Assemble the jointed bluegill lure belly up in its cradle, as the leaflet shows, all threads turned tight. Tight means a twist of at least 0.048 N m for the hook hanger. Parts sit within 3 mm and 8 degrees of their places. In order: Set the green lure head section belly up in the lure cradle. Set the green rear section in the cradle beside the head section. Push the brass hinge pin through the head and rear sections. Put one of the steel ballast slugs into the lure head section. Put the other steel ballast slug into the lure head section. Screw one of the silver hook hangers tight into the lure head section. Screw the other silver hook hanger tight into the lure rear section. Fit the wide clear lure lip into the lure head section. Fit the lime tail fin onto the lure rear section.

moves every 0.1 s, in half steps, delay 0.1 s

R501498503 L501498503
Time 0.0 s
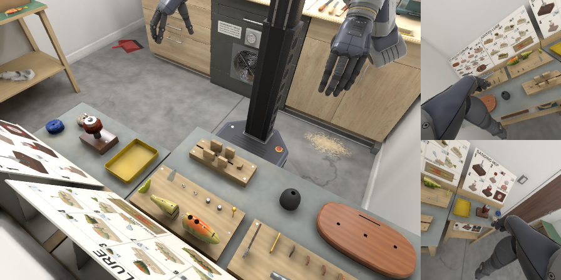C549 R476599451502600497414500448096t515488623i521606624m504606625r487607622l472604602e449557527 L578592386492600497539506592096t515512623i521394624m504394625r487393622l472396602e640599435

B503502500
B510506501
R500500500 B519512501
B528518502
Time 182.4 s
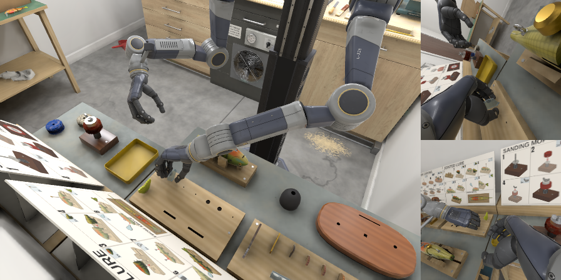C549 R461644405562567459445500416038t515520624i521573625m504573625r487574621l472576610e510631480 L477667361471591469577503436018t515471624i521439626m504438626r487437621l472434609e584597362

Lt500496500i500506500m500506500r500505500l500505500
Lt500496500i500507499m500506499r500505500l500505500
Lt500496500i500506499m500506499r500505500l500506500
Lt500496500i500503500m500505500r500505500l500506500
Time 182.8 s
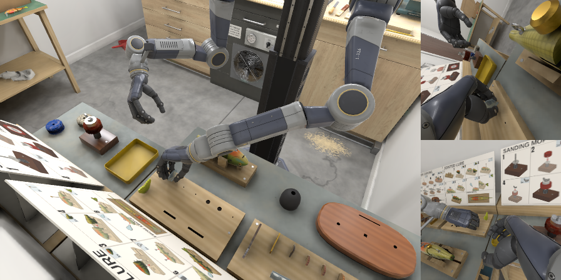C549 R461644405562567459445500416038t515520624i521573625m504573625r487574621l472576610e510631480 L477668361471591469577503436006t515466624i521446626m504445625r487443622l472440609e584597362

Lt500496500i500501500m500504500r500505500l500506500
Lt500496500
Lm500501500
Lt500496498i500505498m500501499r500505500l501505500
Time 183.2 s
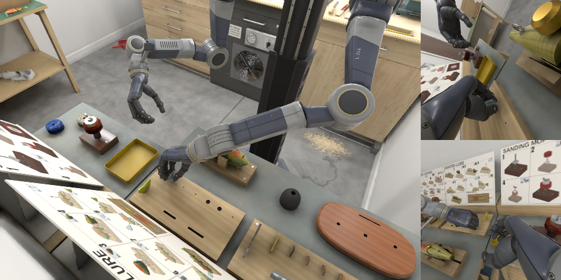C549 R461644405562567459445500416038t515520624i521573625m504573625r487574621l472576610e510631480 L477667361471591469577503436001t515463625i521446626m504448626r487449622l472447609e584597362

Lt500493497i500508497m500503498
Lt501490496i499509497m501504498
L504484501
L504460501r501503499
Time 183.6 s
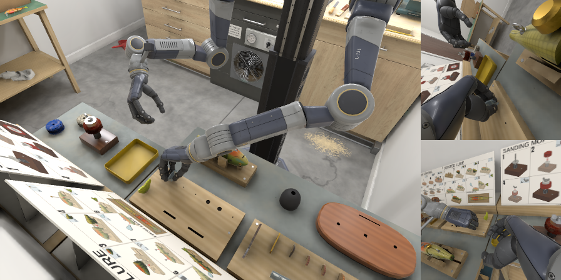C549 R461644405562567459445500416038t515520624i521573625m504573625r487574621l472576610e510631480 L477667362471591469577503436000t515462624i521448626m504449625r487452622l473451610e584597362

L515440500503500503500r501502499
L535432496505500510500e554484475
L564438490511500518500e593506483
L593452485519500527500e629542511
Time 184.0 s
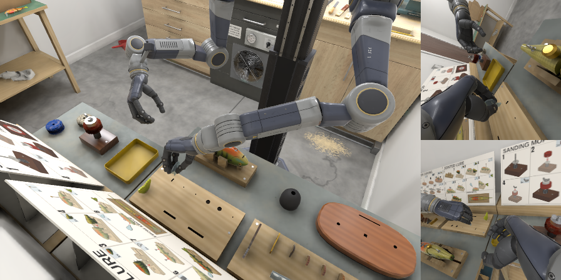C549 R461644405562567459445500416038t515520624i521573625m504573625r487574621l472576610e510631480 L482655361466590472577509436000t516462624i521448626m505450625r488453622l473451609e591593358

L610464482522500532500
L613466480523500534500
L611468486523500532500
L610470490522500532500e587556592
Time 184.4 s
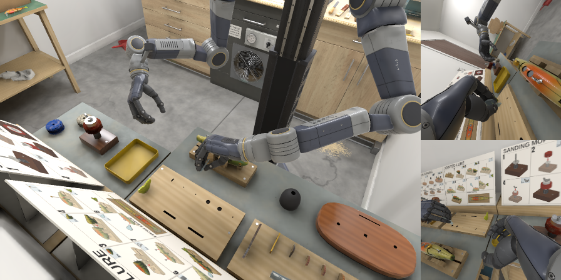C549 R462643405562567459445500416038t515520624i521573625m504573625r487574621l472576610e510631480 L504646357446583485572536440000t516462624i521448626m505450625r488453622l473451609e620606366

L608482502520502531500e572548598
L607498525518502529500e557544608
L596510540516500522500e544536608
L579516548512500516500e529524595
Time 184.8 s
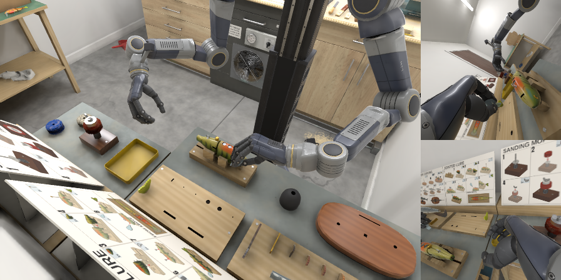C549 R461643405562567459445500416038t515520624i521573625m504573625r487574621l472576610e510631480 L527643360429570496561559447000t516462624i521448626m505450625r488453622l473451609e637617389

L558518543509502511500
L536512532506502506500
L519508519503502503500
hold
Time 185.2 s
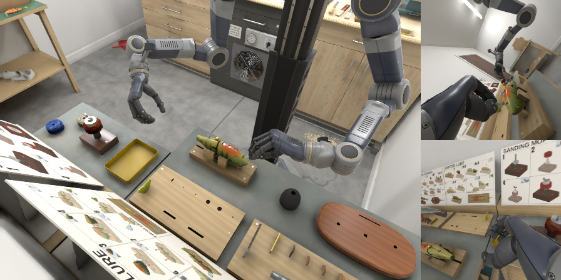C549 R461643405562567459445500416038t515520624i521573625m504573625r487574621l472576610e510631480 L538646367424564500556566450000t516462624i521448626m505450625r488453622l473451609e642621406

hold
hold
L501500503
hold
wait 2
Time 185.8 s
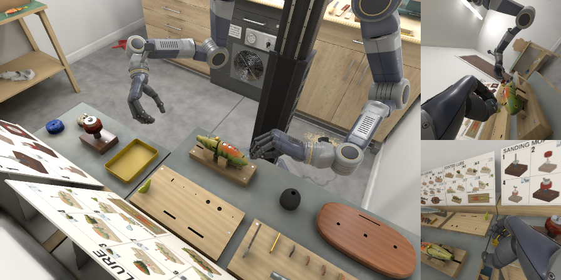C549 R461644405562567459445500416038t515520624i521573625m504573625r487574621l472576610e510631480 L538646368423564500556567450000t516462624i521448626m505450625r488453622l473451609e642621407

hold
hold
hold
L499498502m500501499
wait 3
L494504506497504495500
L488510511494508492500
L488512511495508494500
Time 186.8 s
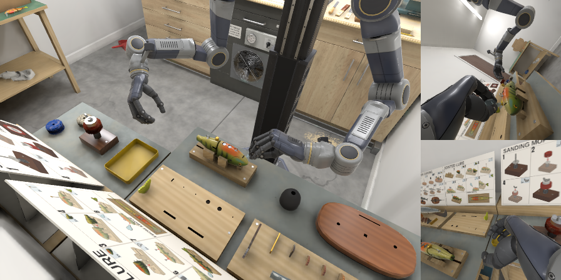C549 R461643405562567459445500416038t515520624i521573625m504573625r487574621l472576610e510631480 L538646368424565501556565449000t516462624i521448626m505450625r488453622l473451609e642621406

L491510508497504497500
L494508506
L496506507
hold
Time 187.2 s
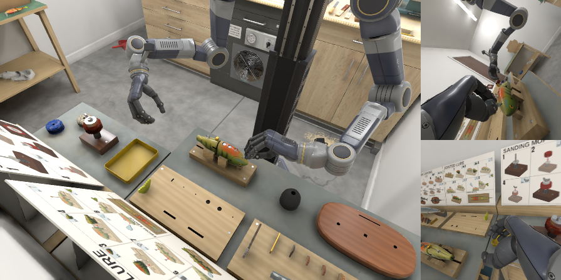C549 R461644405562567459445500416038t515520624i521573625m504573625r487574621l472576610e510631480 L535649370427568502556562445000t516462624i521448626m505450625r488453622l473451609e641621403

hold
hold
hold
hold
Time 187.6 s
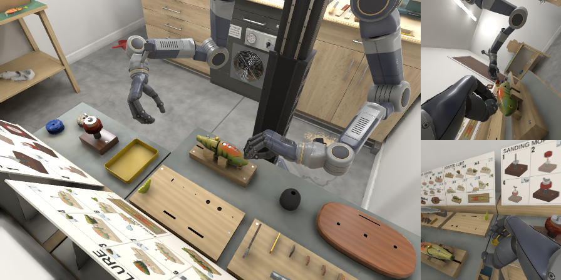C549 R461643405562567459445500416038t515520624i521573625m504573625r487574621l472576610e510631480 L535650370426568502556562445000t516462624i521448626m505450625r488453622l473451609e640621404

L497502503
L495506503
L495506503
L495504503
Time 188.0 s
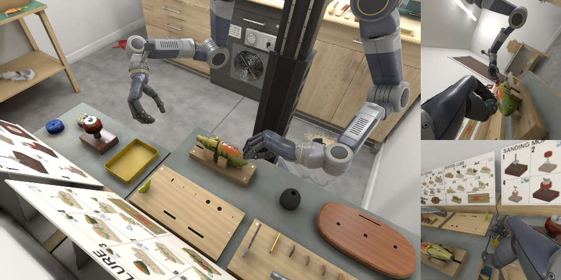C549 R461643405562567459445500416038t515520624i521573625m504573625r487574621l472576610e510631480 L534650370426568502556562445000t516462624i521448626m505450625r488453622l473451609e640621404

L497502503
hold
hold
R501498490500492508500t500503500i500498500m500499500r500499500l500499499 Lt500495499i500503499m500501500
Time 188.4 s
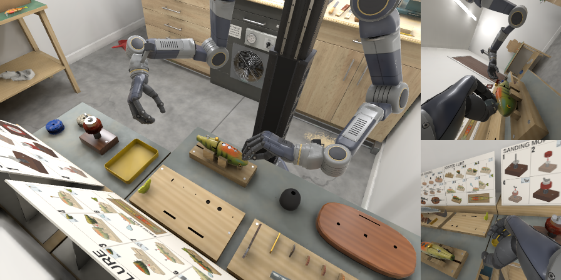C549 R462643405562567459445500416038t515520624i521573625m504573625r487574621l472576610e510631480 L534651370426568502556562446000t516462624i520448626m505450625r488453622l473451609e639622404

R501498477500482519500t501507499i500496499m500498499 L499500502500502500500t501500500i500501500m500500501r500500501
R502496467501474530500t500502500i500498500m500499500 Lt500502500i500498500m500498500r500498500l500498500
R504496459501468536500t500499500i500501500 Lt500503500i500497500m500497500r500496500l500497500
R506496454501464538500e447488494 L501500503t500503500i500493501m500495500r500495499l500495500
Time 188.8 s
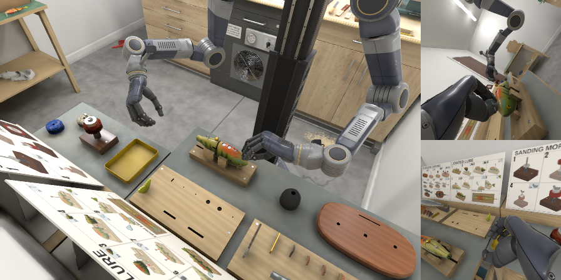C549 R462643401558575467456494410031t515525624i521570625m504572625r487573621l472575609e505630480 L534651370426568502556562445001t516464624i521447626m505449625r488452622l473451609e639622403

R506496454500462540500 L504496501t500508500i500489500m500489500r500488500l500487501
R505494456500462540500 L514480494t500506500i500490500m500490500l500486500
R508496454498462539500 L526462485500498500500t500503500i500494499m500492500r500492500l500488500e522484490
R508500454496464539500 L532454478505494497500i500498499r500493500l500495499
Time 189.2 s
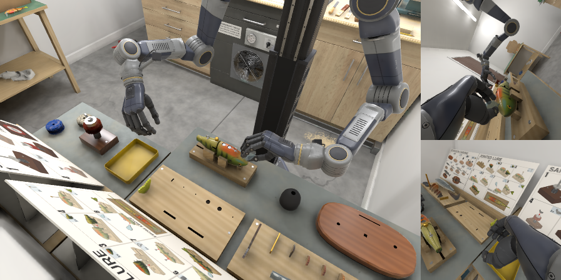C549 R462643389538591483490486401035t515522624i521572625m504572625r487573621l472575609e491626476 L535648369427568502556562445019t515471624i521436626m504438625r488441622l473437610e642620402

R507502456494464540500 L530456476514490496500l500497500
R506506460492464539500 L520470477528482492500
R506508462490464539500 L507482477537474488500l500499500
R506514462486464538500 L502488480541470488500e514494502
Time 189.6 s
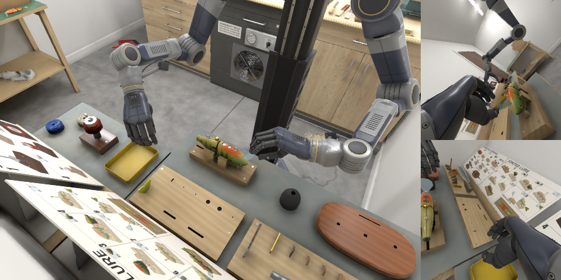C549 R462645381516598487519484403035t515522624i521572625m504572625r487573621l472575609e486624473 L540641364429570504562565457020t516470624i521436625m504436625r488435622l473433610e645618402

R505516464482464536500 L502488480544468486500e516490501
R506518466481464534500 L502488480544468486500e516488496
R504520468481462534500 L502490480544468486500e517486493
R504522468481462536500 L500490479546468487500e519482487
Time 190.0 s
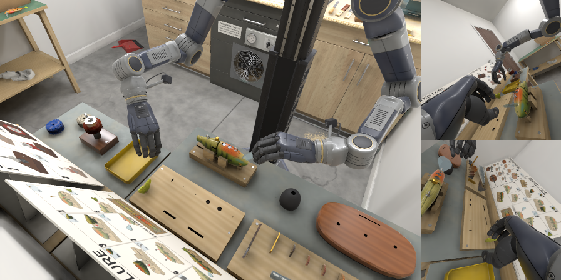C549 R462648372494597477549483415035t515522624i521572625m504572625r487573621l472575609e484622470 L541639360435575512575566495020t516470624i521436625m504436625r488435622l473433609e648616402

R501522469479462535500 L501490477544468486500e521476479
R501524469479462533500 L503490478544468486500e525468472
R501524469479464533500 L502490480544468486500e528462465
R503520471480468530500 L502488480543468488500e526452456
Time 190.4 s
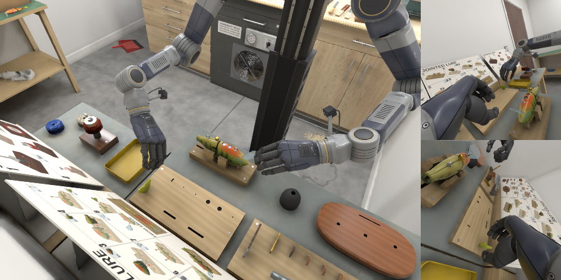C549 R462653364479589459575488435035t515522624i521572625m504572625r487573621l472575609e483621468 L541637355439576523578553535020t516470624i521436625m504436625r488435622l473433609e653610398

R501518477483472526500 L502490480543468488500
R500512485488480519500 L503490478546468487500
R502508492493488510500 L502490480544468486500
R501502498496494505500 L502490482540472487500
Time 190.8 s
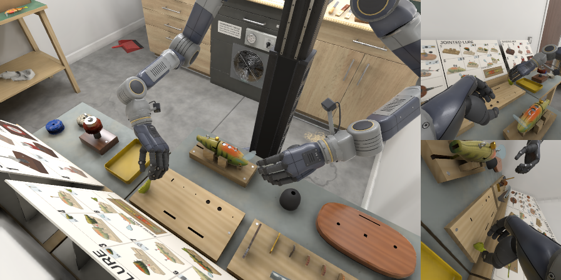C549 R462657358473578444588497453035t515522624i521572625m504572625r487573621l472575609e482620465 L542635350439572533570528566020t516470624i521436625m504436625r488435622l473433609e659598387

L503492484535476490500e499418437
R499498502 L501494490525482493500
L500494494516488496500
L501498498507494498500
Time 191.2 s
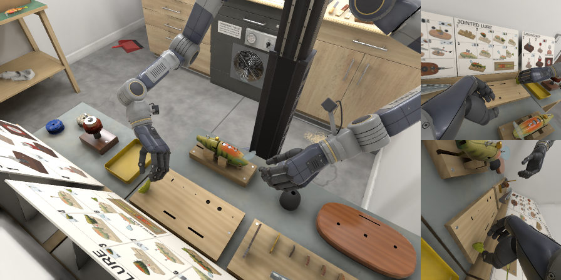C549 R462657357473577442590498456035t515522624i521572625m504572625r487573621l472575609e482620465 L542633346439568540557504582020t516470624i521436625m504436625r488435622l473433609e660581374

L501498503503498499500
hold
hold
hold
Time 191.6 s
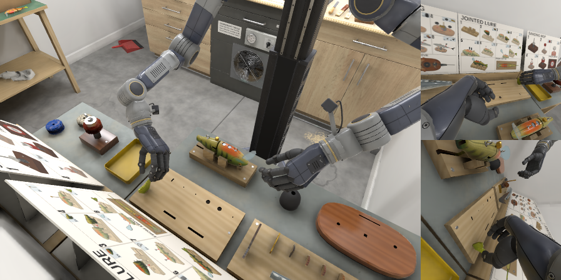C549 R462657357473577442590498456035t515522624i521572625m504572625r487573621l472575609e482620465 L542633346438567541555500583020t516470624i521436625m504436625r488435622l473433609e659578372

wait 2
R494516494t500504500i500495500m500495500r500495500l500494500
R488532484
R488538479i500495500m500495500r500495500l501494500
R489534482t500503500i500495500m500495500r500495500l501495500
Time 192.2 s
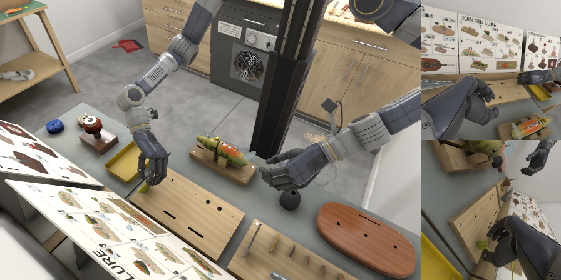C549 R460662354473577442590498456028t515525624i521568625m504568625r487569621l472570609e481619463 L542633346438567541555500583020t516470624i521436625m504436625r488435622l473433609e659578372

R493526489t500503500i500495500m500495500r500495500l500495500
R495514496t500503500i500495500m500495500r500495500
R499506502t500503500i500495500m500495500r500495500l500496500
Rt500504500i500495500m500495500r500495500l500496500
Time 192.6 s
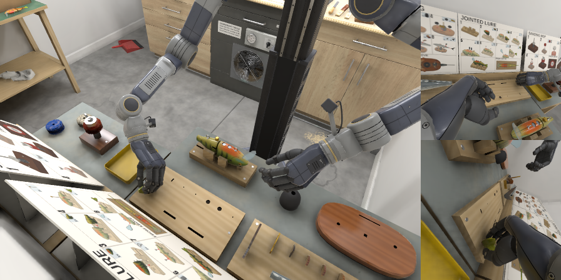C549 R458667352473577442590498456019t515528624i521562625m504563625r487563621l472564609e480618459 L542633346438567541555500583020t516470624i521436625m504436625r488435622l473433609e659578372

Rt500504500i500495500m500495500r500495500l500496500
Rt500504500i500495500m500495500r500495500l500496500
Rt500504500i500495500m500495500r500495500l500496500
Rt500504500i500494500m500495500r500495500l500496500
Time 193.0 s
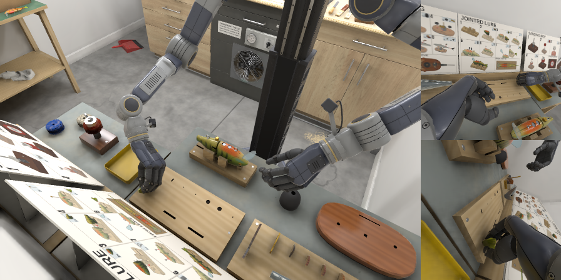C549 R459667352473577442590498456008t515533624i521556626m504556625r487556622l472559609e480618459 L542633346438567541555500583020t516470624i521436625m504436625r488435622l473433609e659578372

R499498502t500504500i500494500m500495500r500495500l500496500
Rt500504500l501496500
Rt500502500i500498499
Rt500504499i499495498r500495500l500494500
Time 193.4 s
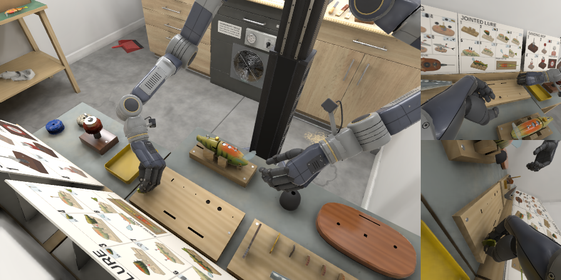C549 R459667352473577442590498456002t515536625i522553626m504551626r487551622l472555609e480618459 L542633346438567541555500583020t516470624i521436625m504436625r488435622l473433609e659578372

Rt500508497i499494497m500499498 L499500502
Rt501512496i499493497m500498498
R499496502
R499474504i499495498r500498499
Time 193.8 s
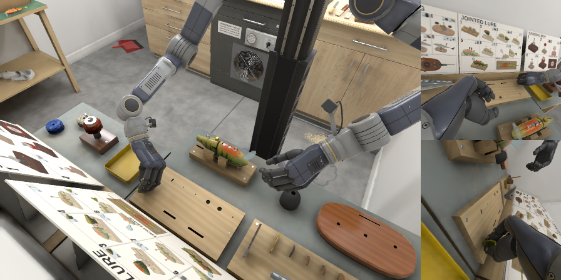C549 R459667352473577442590498456000t515536624i521551626m504550624r487548622l472549609e480618459 L542633346438567541555500583020t516470624i521436625m504436625r488435622l473433609e659578372

R500452506501504498500
R502450520508514488500
R506460533514526475500
R510470543518532470500 L501498503
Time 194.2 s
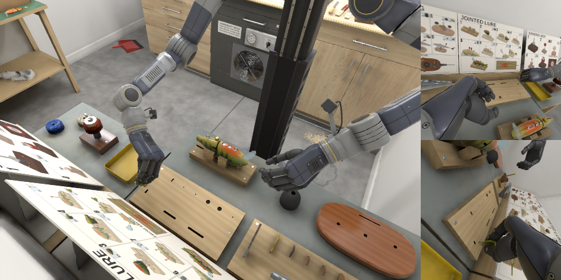C549 R459659354473581447586495449000t515535624i520550625m504550624r487547622l472549609e480618461 L542633346438567541555500583020t516470624i521436625m504436625r488435622l473433609e659578372

R509478545518536468500e506510527
R509482547519536466500
R507484546521536465500
R507484546521536465500
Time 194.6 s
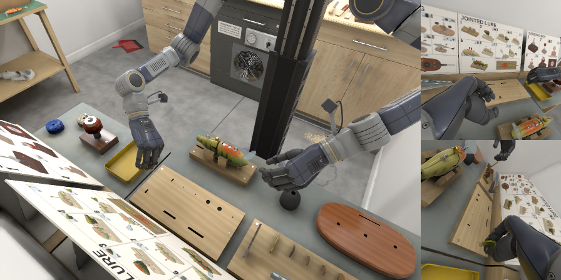C549 R461655365483592465566484427000t515535624i520550625m504550624r487547622l472549609e482621467 L542633346438567541555500583020t516470624i521436625m504436625r488435622l473433609e659578372

R507484546519538466500
R509486547519538466500
R509486547517536465500
R513490546516536463500
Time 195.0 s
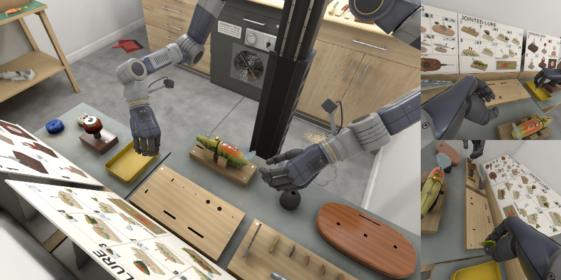C549 R463652375501598482538483409000t515535624i520550625m504550624r487547622l472549609e486623471 L542633346438567541555500583020t516470624i521436625m504436625r488435622l473433609e659579372

R515496546512536462500
R517502545506536462500
R524506543502534461500
R529510542498534460500
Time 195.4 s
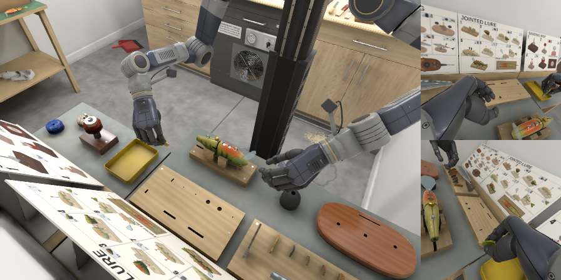C549 R468651385525596484507482402000t515535624i520550625m504550624r487547622l472549609e494627476 L542633346438567541555500583020t516470624i521436625m504436625r488435622l473433609e659579372

R529514542493534460500
R529516542493534462500
R531516541493534462500
R533518542492536460500
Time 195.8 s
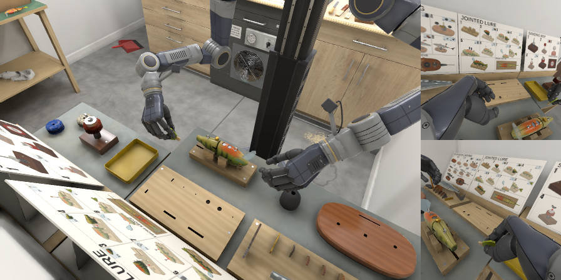C549 R475654393546584471476480405000t515535624i520550625m504550624r487547622l472549609e512631481 L542633346438567541555500583020t516470624i521436625m504436625r488435622l473433609e659579372

R531518541492534460500t500512496i500497499
R531516537494530467500
R528514530496524472500
R527512515497514482500
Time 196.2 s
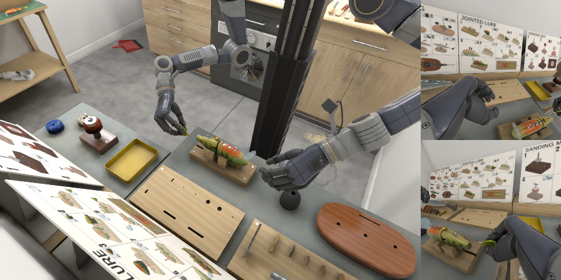C549 R483657400557567453448486416000t515536624i520551626m504550624r487547622l472549609e532630481 L542633346438567541555500583020t516470624i521436625m504436625r488435622l473433609e659579372

R524510503
R515504500
R504500501500500500500
R499500502
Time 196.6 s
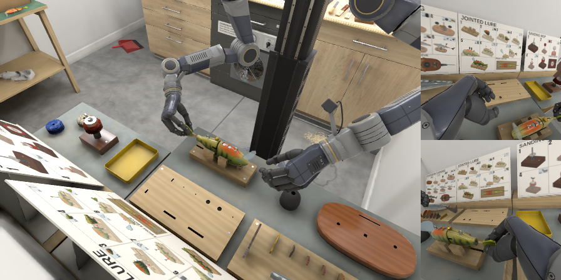C549 R487658401559564450444488418000t515536624i520551626m504550624r487547622l472549609e539629481 L542633346438567541555500583020t516470624i521436625m504436625r488435622l473433609e659579372

hold
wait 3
R502500494500494500500
R506500487501488498500
R508498488
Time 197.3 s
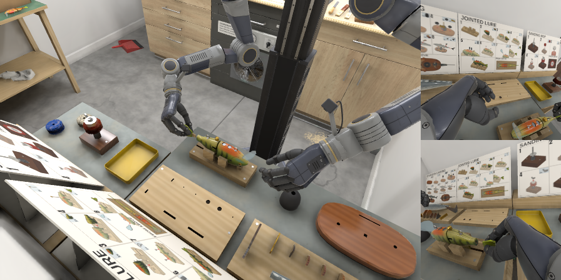C549 R487659400560564451445488417000t515536624i520551626m504550624r487547622l472549609e538629481 L542633346438567541555500583020t516470624i521436625m504436625r488435622l473433609e659579372

R506498494500496500500
R508498496
R507498498500500500500
R504500499
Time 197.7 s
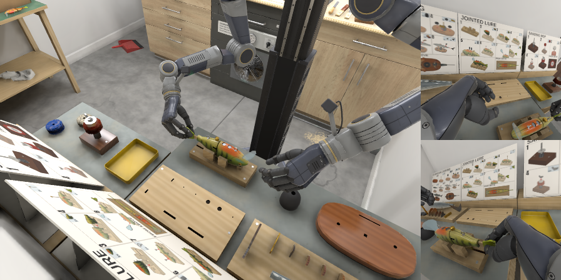C549 R488659398562564454449488415000t515536624i520551626m504550624r487547622l472549609e535629481 L542633346438567541555500583020t516470624i521436625m504436625r488435622l473433609e659579372

R502500501
hold
hold
hold
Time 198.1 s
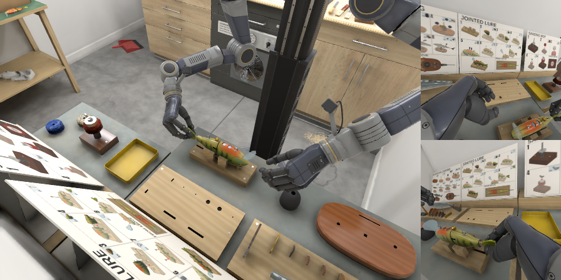C549 R489659397562564454449489415000t515536624i520551626m504550624r487547622l472549609e536629482 L542633346438567541555500583020t516470624i521436625m504436625r488435622l473433609e659579372

R504500499
R510500495
R513498493
R510498495
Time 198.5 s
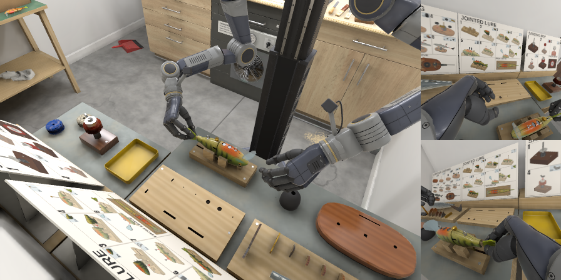C549 R490659396562563454449489415000t515536624i520551626m504550624r487547622l472549609e537629482 L542633346438567541555500583020t516470624i521436625m504436625r488435622l473433609e659579372

hold
R502500501
hold
hold
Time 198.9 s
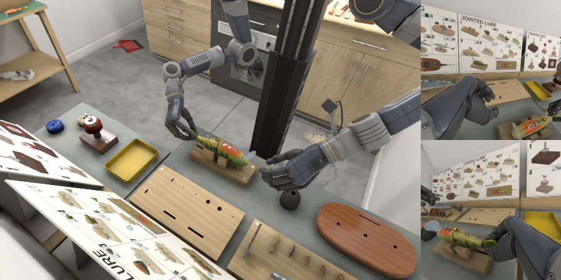C549 R491658396562564454449489415000t515536624i520551626m504550624r487547622l472549609e537629482 L542633346438567541555500583020t516470624i521436625m504436625r488435622l473433609e659579372

Rt501509497i500497499
Rt500503499i500499500m500499500r500499500
Rt500499500i500501500m500501500r500501500l500501500
R499500502t500498500i500502500m500503500r500503500l500503500
Rt500497500i500505501m500504500l500504500
R496498505t500496500i500505500m500505500r500505500l499505500
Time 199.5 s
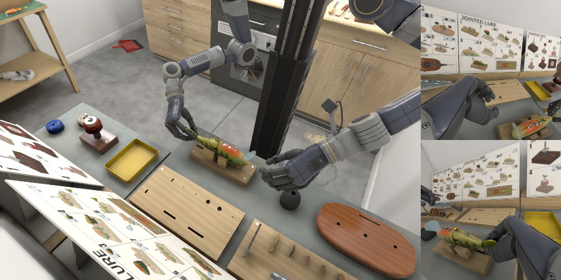C549 R491659396562564454449489415003t515534624i521552626m504551624r487548622l472550609e537629482 L542633346438567541555500583020t516470624i521436625m504436625r488435622l473433609e659579372

R483494514t500491500i500514501m500512501r500514500l499512500
R468490523t500495500i500514500l500513500
R456484528t500498500i500508499m500508501r501509500l501511500
R451476529503502499500r501506500l501507500
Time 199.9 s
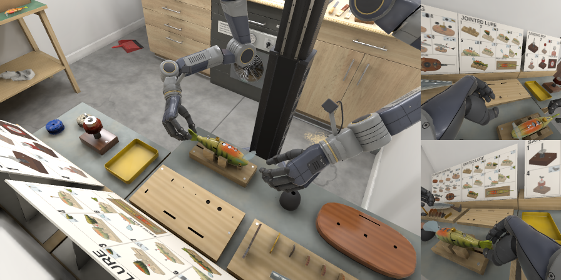C549 R488658398562564454449488415021t515527624i521564627m504562625r487560622l471561609e535630482 L542633346438567541555500583020t516470624i521436625m504436625r488435622l473433609e659579372

R448458526507504498500m500502500
R447442523511504497500m500501500
R450438518511504497500
R458444514511504497500
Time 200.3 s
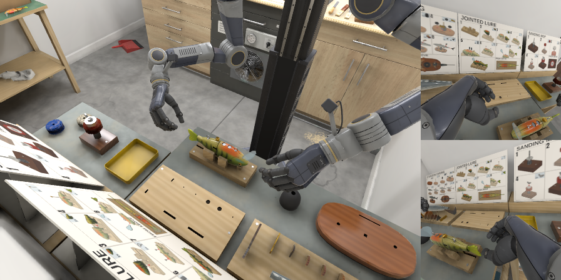C549 R477649403562565456447493416023t515528624i521566625m504565625r488566622l472568609e526631481 L542633346438567541555500583020t516470624i521436625m504436625r488435622l473433609e659579372

R472460510509502499500
R483476507
R492488504501500498500
hold
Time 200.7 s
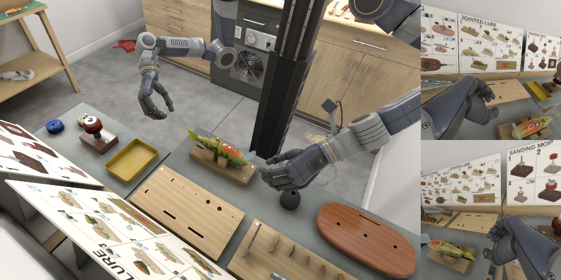C549 R470640405562567459445499416023t515528624i521566625m504565625r488566622l472568609e517631481 L542633346438567541555500583020t516470624i521436625m504436625r488435622l473433609e659579372

R499500502500500500500
hold
hold
hold
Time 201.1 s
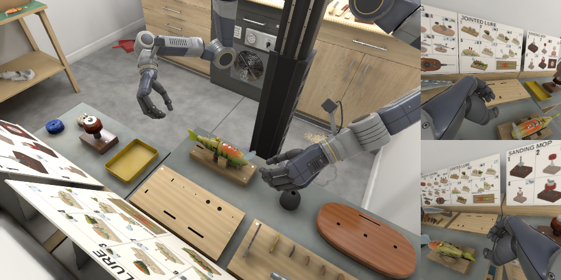C549 R469640405562567459445500416023t515528624i521566625m504565625r488566622l472568609e516631481 L542633346438567541555500583020t516470624i521436625m504436625r488435622l473433609e659579372

hold
hold
hold
hold
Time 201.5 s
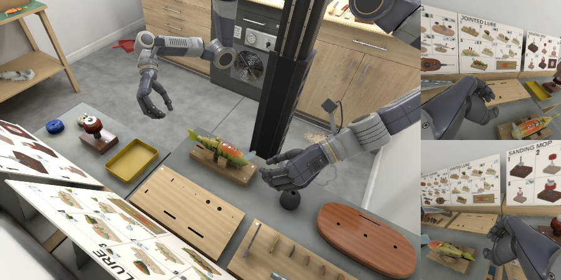C549 R469640405562567459445500416023t515528624i521566625m504565625r488566622l472568609e516631481 L542633346438567541555500583020t516470624i521436625m504436625r488435622l473433609e659579372

hold
hold
hold
R501498503
done
